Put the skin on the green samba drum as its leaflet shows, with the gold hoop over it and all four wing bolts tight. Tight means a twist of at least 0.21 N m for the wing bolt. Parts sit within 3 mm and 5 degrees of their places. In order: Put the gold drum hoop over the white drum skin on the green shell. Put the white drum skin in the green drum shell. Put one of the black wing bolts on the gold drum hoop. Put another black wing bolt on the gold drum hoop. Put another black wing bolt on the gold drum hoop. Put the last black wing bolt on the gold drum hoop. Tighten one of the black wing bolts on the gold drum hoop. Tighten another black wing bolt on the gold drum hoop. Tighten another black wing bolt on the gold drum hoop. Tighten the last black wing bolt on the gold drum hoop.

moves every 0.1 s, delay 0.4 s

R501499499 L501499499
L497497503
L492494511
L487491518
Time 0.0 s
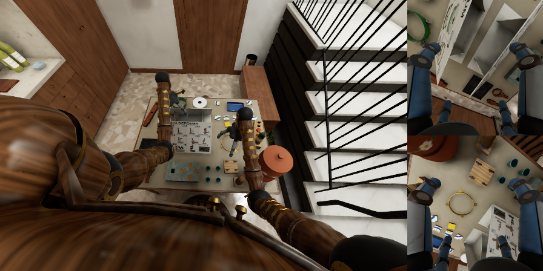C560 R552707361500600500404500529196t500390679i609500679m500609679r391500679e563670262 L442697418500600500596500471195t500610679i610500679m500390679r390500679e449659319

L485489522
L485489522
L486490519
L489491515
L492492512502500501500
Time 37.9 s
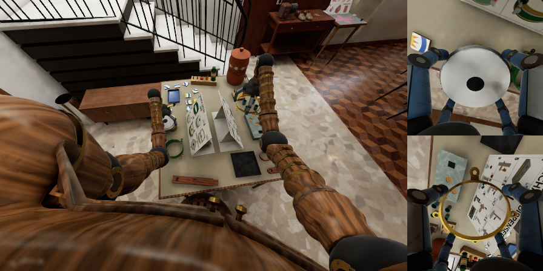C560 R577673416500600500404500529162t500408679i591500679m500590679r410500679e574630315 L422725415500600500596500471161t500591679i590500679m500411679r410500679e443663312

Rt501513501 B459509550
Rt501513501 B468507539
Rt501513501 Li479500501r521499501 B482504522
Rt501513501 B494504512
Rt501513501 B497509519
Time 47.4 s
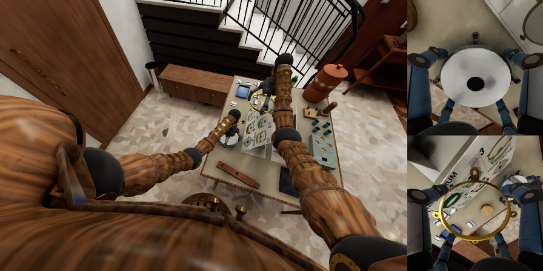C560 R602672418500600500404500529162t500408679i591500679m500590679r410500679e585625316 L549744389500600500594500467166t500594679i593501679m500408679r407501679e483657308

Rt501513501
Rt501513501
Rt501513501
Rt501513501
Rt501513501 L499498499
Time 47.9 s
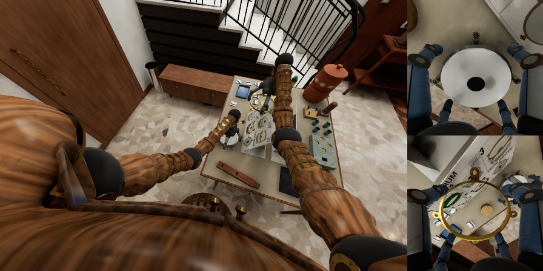C560 R602672418500600500404500529162t500408679i591500679m500590679r410500679e585625316 L549744389500600500594500467191t500605679i605500679m500395679r395500679e483657308

Rt501513501
Rt501513501 L499498499
Rt501513501 L499496499
Rt501513501r518499501 L499487499
Rt501513501 L498476499
Rt501513501 L491465499
R497500498t501513501 L482461500
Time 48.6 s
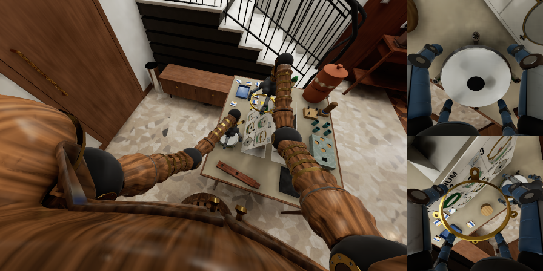C560 R602672418500600500404500529162t500408679i591500679m500590679r410500679e585625316 L549743389500600500594500467191t500605679i605500679m500395679r395500679e483657308

R488507494t501513501 L468471502
R477515490t501513501m502483500 L455485503
R468524486t501513501 L449494503
R462529483499501499500t501513502m502483501 L447498504
R461532481t501513501 L447500503
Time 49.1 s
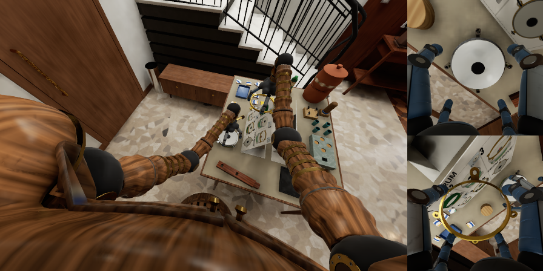C560 R601673418500600500404500530162t500408679i591500679m500590679r410500679e584625316 L544727389501600501594500467191t500605679i605500679m500395679r395500679e480660306

R462532480t501513501 L448500503500500501500
R464533478t501513501 L449500503
R464533477500501501500t501513501 L450500503
R466534475t501513501 L451500503
R468535474t501513501 L453499503
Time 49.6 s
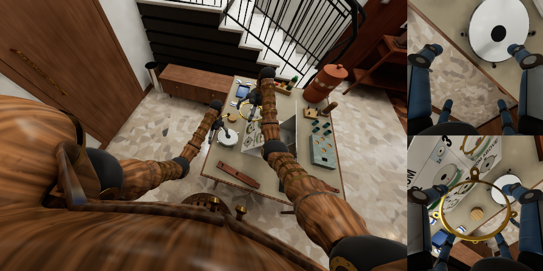C560 R583688409501600500405501530162t500408680i591500679m500590679r410500679e577638308 L517725391501600500594499467191t500605679i605500679m500395679r395500679e468666300

R470534474500501500500t501513501 L459500502
R471533477t501513501 L466499502
R473530482t501513501 L473499501
R477526486t501513501 L480499500
R482521490t501513501i479501501 L490500500
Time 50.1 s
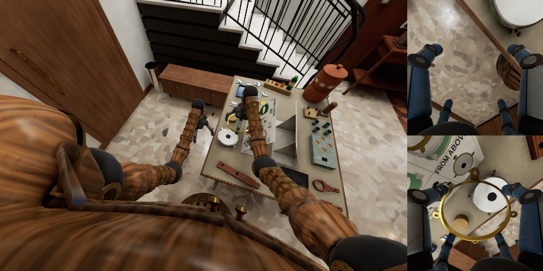C560 R564708397500600500405500532162t500408680i591500679m500590679r410500679e568652295 L490725394501600501594500467191t500605679i605500679m500395679r395500679e459669295

R487515493t501513501
R493507495t501513501
R498502498t501513501
Rt501513501
Rt501513501i479500501m501482501
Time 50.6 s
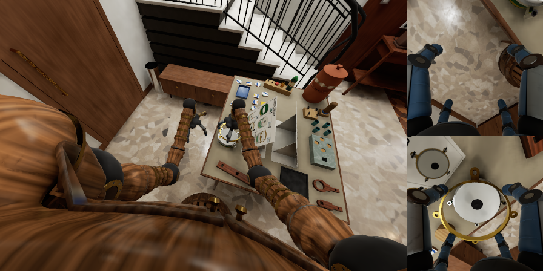C560 R551723389501600500405501532162t500408680i591500679m500590679r410500679e563658286 L479725395500600500594500467191t500605679i605500679m500395679r395500679e456670293

Rt501513501
Rt501513501
R502498498t501513501 L501498498
Rt501513501 L502498498
R502499499t501513501
Rt501513501
Rt501513501
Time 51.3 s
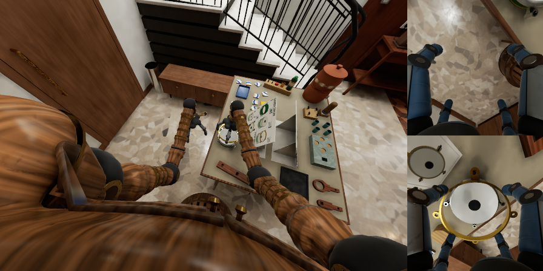C560 R550724389500600500405500532162t500408680i591500679m500590679r410500679e563659285 L479725395500600500594500467191t500605679i605500679m500395679r395500679e456670293

Rt501513501
R500501499t501513501
R500507499t501513501
R500512499t501513501
R500517500t501513501
R500519500501501500500t501513501
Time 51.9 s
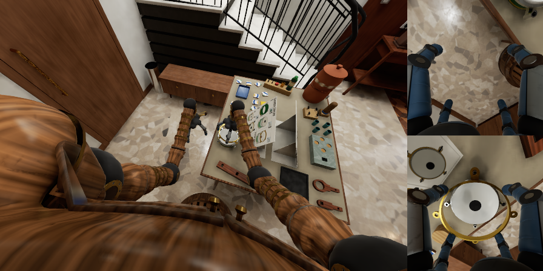C560 R551724389500600500405500532162t500408680i591500679m500590679r410500679e563659285 L480725395500600500594500467191t500605679i605500679m500395679r395500679e456670293

R500517499t501513501
R500514498t501513501
R501511498t501513501
R501508499t501513501
R500506499t501513501
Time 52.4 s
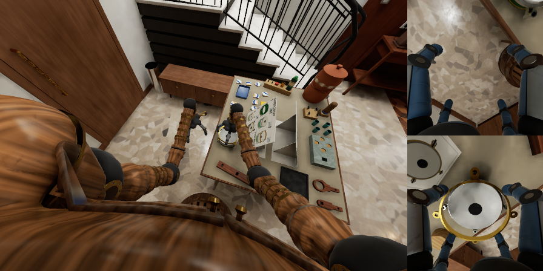C560 R550732389500600500406500533162t500408680i591500679m500590679r410500679e562658285 L480725395500600500594500467191t500605679i605500679m500395679r395500679e456670293

R500504499t501513501
R500503499t501513501
R500502499t501513501
Rt501513501
Rt501513501
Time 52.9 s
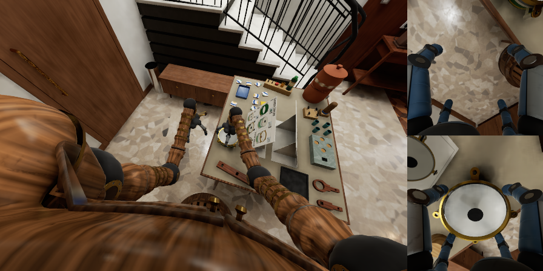C560 R550738389500600500406500533162t500408680i591500679m500590679r410500679e562658285 L480725395500600500594500467191t500605679i605500679m500395679r395500679e456670293

Rt501513501
Rt501513501
R501500498t501508501i487500501m501489501r511500501 L498499495t500494500i495500500m500504500r504500500
R501499498t500501500i498500500m500498500r502500500 L493499485t500489500i490500500m500510500r510500500
Rt500499500i501500500m500501500r499500500 L488499474t500488500i488500500m500511500r512500500
R500498499t500499500i501500500m500501500r499500500 L483499464i488500500m500511500r511500500
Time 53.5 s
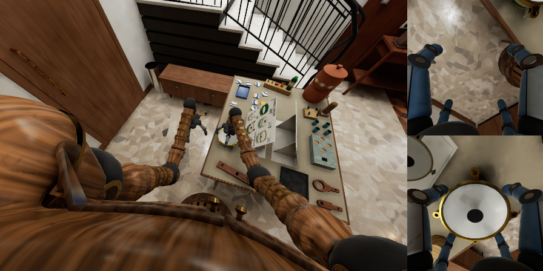C560 R550740389500600500406500533162t500408680i591500679m500590679r410500679e562658286 L480725395500600500594500467191t500605679i605500679m500395679r395500679e456670293

Rt500498500i502500500m500502500r498500500 L479499458t500495500i488500500m500511500r511500500
R500498499t500498500i502500500m500502500r498500500 L478500456t500496500i488500500m500511500r512500500
R501494499t500493500i507500500m500508500r492500500 L478500457t500495500i488500500m500511500r511500500
R501484499t500490500i511500500m500512500r488500500 L479500459t500493500i488500500m500511500r512500500
R496474498i508500500 L482500462t500492500i488500500m500511500r512500500
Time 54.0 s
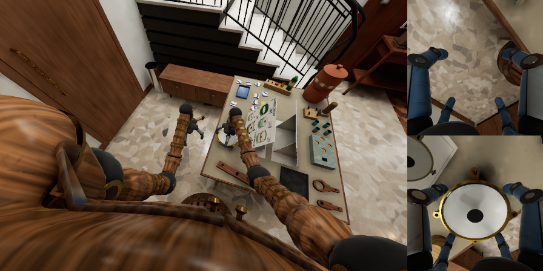C560 R550739389500600500406500533167t500406679i594500679m500592679r408500679e562658285 L473725382500600501594500467163t500591679i590500679m500409679r409500679e452673283

R486468496i504500500 L484500466t500491500i488500500m500511500r512500500
R474471494 L486500472t500491500i488500500m500512500r512500500
R462483492499500501500 L489500478t500491500i488500500m500512500r512500500
R454495490 L493500485t500491500i488500500m500512500r512500500
R453499490 L497499493499500500500t500489500i488500500m500512500r512500500
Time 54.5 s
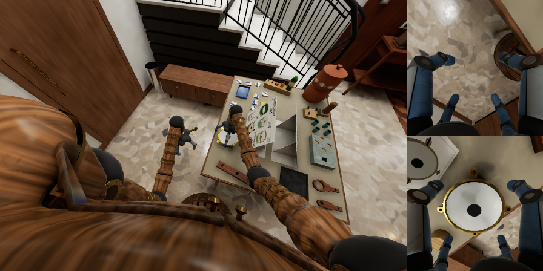C560 R549731389500600501406500533190t500396679i604500679m500605679r395500679e562659285 L462725361500600501594500467136t500581679i572500679m500426679r428500679e443675261

R457499491 Lt500488500i488500500m500513500r512500500
R463499492 L501499499t500488500i488500500m500513500r513500500
R470499492 Lt500487500i488500500m500513500r513500500
R476499493 Lt500487500i489500500m500513500r511500500
R484499495 Lt500487500i494500500m500506500r506500500
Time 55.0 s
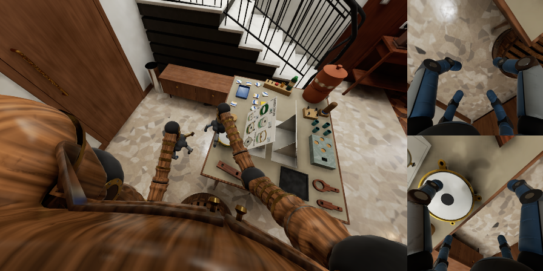C560 R527725385500600500406500533191t500395679i605500679m500605679r395500679e556659284 L458725353500600500594500467102t500565679i553500679m500444679r446500679e440675251

R492499497 Lt500487500i496500500m500505500r504500500
Lt500496498i494500498m500506498r506500498
Lt500498500i499500500m500502500r501500500
Lt500497499i498500499m500503499r502500499
Lt500492498i493500497m500507497r507500497 B500499500
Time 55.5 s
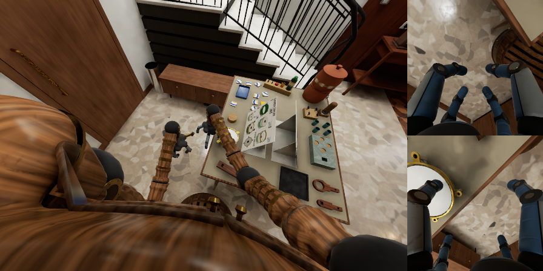C560 R513725382500600500406500533191t500395679i605500679m500605679r395500679e551659285 L458725352500600500594500467064t500544679i538500679m500461679r461500679e440675251

Lt500498500i502500500m500499500r499500500 B498495501
Lt500500501 B495489503
Li505500502r495500502 B492483505
L502498497 B490476507
B487470508
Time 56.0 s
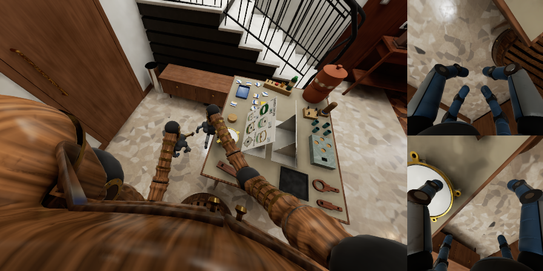C560 R513725382500600500406500533191t500395679i605500679m500605679r395500679e551659285 L458725352500600500594500467049t500536677i532500677m500468677r467500677e440675251

B485464510
B483459511
B481454512
B479450514
B477446515
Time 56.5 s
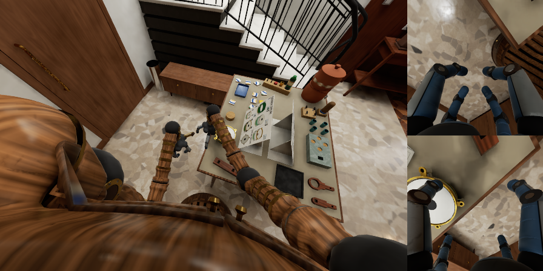C560 R514725382499600500406500533191t500395679i605500679m500605679r395500679e550659285 L459725352500600500594500467054t500537679i537500679m500463679r463500679e439675252

B476442516
B475439516
B474437517
B473436518
B473435518
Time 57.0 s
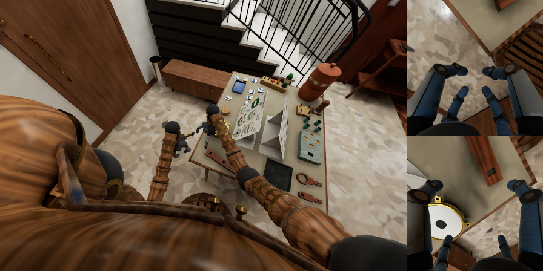C560 R513725382499600500406500533191t500395679i605500679m500605679r395500679e549659286 L458725352500600500594500467054t500537679i537500679m500463679r463500679e438675254

B473434518
B473434518
B473436517
B474438517
B475440517
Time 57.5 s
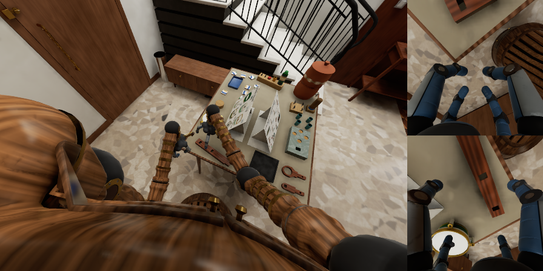C560 R513725382499600500406500533191t500395679i605500679m500605679r395500679e548659287 L458725352500600500594500467054t500537679i537500679m500463679r463500679e438675254

B477442516
B478446514
B479450513
B481455512
B483460511
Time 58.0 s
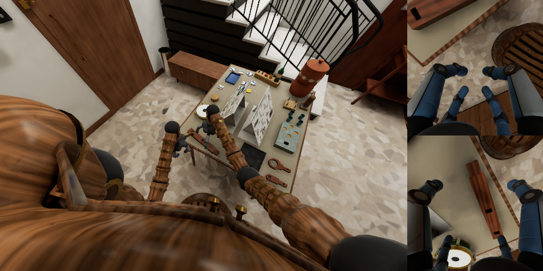C560 R513725382499600500406499533191t500395679i605500679m500605679r395500679e548659287 L458725353500600500594500467054t500537679i537500679m500463679r463500679e438675254

B485465510
B488471508
B490477507
B493483505
B496490503
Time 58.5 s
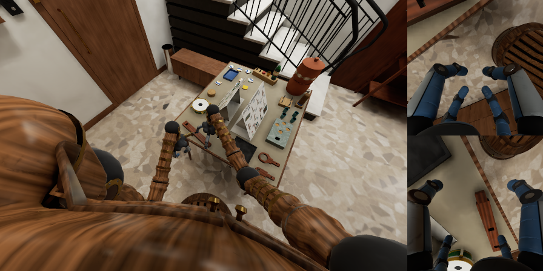C560 R513725383499600500406499533191t500395679i605500679m500605679r395500679e549659286 L458725353500600500594500467054t500537679i537500679m500463679r463500679e438675254

B498496501
B499496501
B499491502
B498485503
B497479505
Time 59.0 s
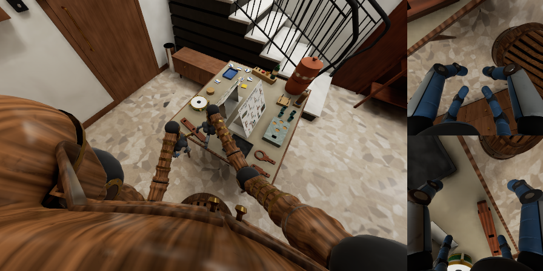C560 R512725383499600500406499533191t500395679i605500679m500605679r395500679e550659286 L458725353500600500594500467054t500537679i537500679m500463679r463500679e439675252

B496472506
B496466508
R501499499 B495461509
B495456510
B494451511
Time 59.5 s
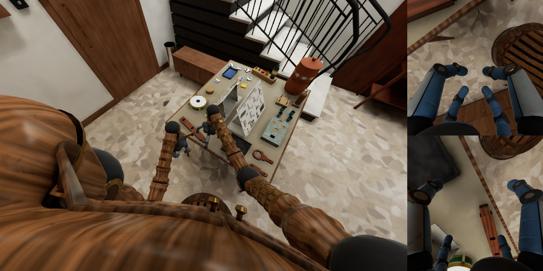C560 R514725382500600500406500533191t500395679i605500679m500605679r395500679e551659284 L459725352500600500594500467054t500537679i537500679m500463679r463500679e440675252

B494446513
B493442513
B493439514
B492436515
B492433516
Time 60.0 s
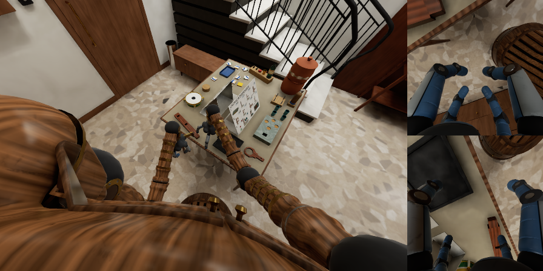C560 R514725382500600500406500533191t500395679i605500679m500605679r395500679e549659285 L459725352500600500594500467054t500537679i537500679m500463679r463500679e438675253

B492431516
B492430516
B492429516
B492428516
B491429517
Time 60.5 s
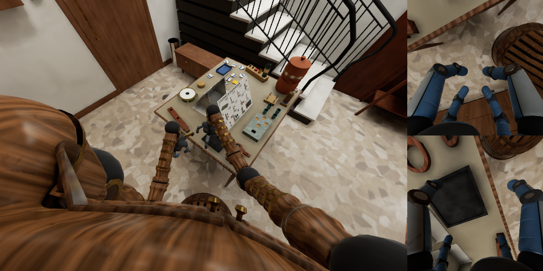C560 R513725382499600500406500533191t500395679i605500679m500605679r395500679e548659286 L458725352500600500594500467054t500537679i537500679m500463679r463500679e437675253

B491430517
B492431516
B492433515
B492435515
B493438514
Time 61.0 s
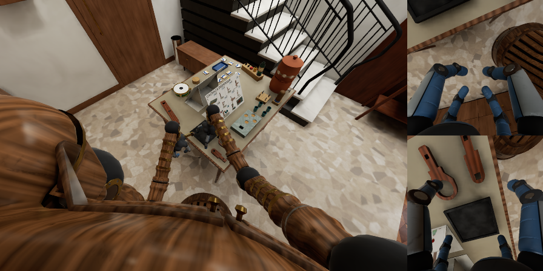C560 R513725382499600500406499533191t500395679i605500679m500605679r395500679e547659286 L458725352500600500594500467054t500537679i537500679m500463679r463500679e437675253

B494442513
B494446512
B494450512
B494455511
B495460509
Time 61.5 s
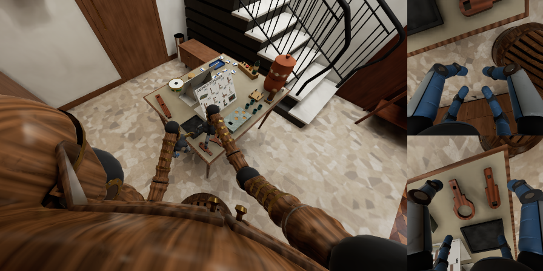C560 R513725383499600500406499533191t500395679i605500679m500605679r395500679e548659286 L458725353500600500594500467054t500537679i537500679m500463679r463500679e437675253

B495466508
B496472507
B497477505
B498483503
B499490502
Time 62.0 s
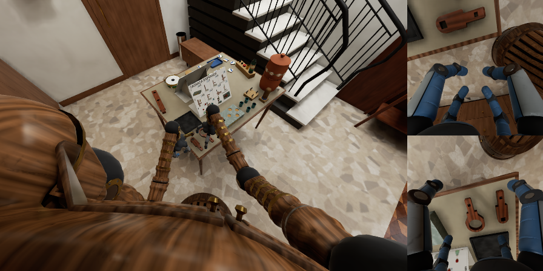C560 R513725383499600500406499533191t500395679i605500679m500605679r395500679e549659286 L458725353500600500594500467054t500537679i537500679m500463679r463500679e438675253

hold
B502498501
B506497502
B510494503
B514491503
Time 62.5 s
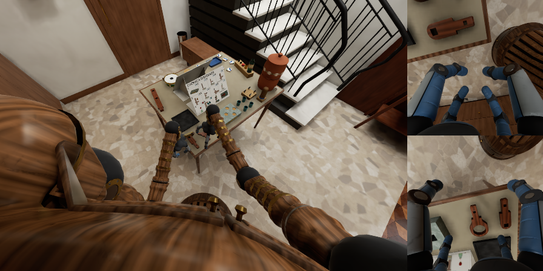C560 R512725383499600500406499533191t500395679i605500679m500605679r395500679e550659285 L457725353500600500594500467054t500537679i537500679m500463679r463500679e439675252

B519488504
B523485505
B526483506
B530482507
B533480508
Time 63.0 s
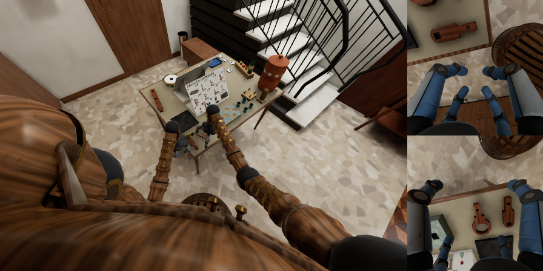C560 R514725383500600500406500533191t500395679i605500679m500605679r395500679e551659284 L459725353500600500594500467054t500537679i537500679m500463679r463500679e440675251

B536477509
B540475510
B543474510
B545472511
B547470511
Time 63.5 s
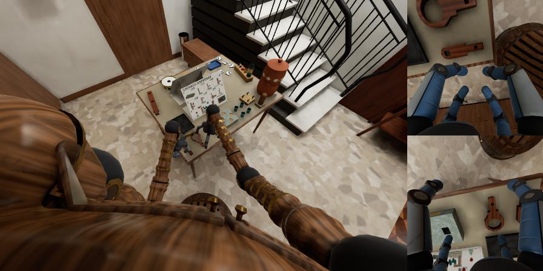C560 R513725382500600500406500533191t500395679i605500679m500605679r395500679e550659283 L458725353500600500594500467054t500537679i537500679m500463679r463500679e439675250

B550469512
B552469512
B553468513
B554467513
B555466513
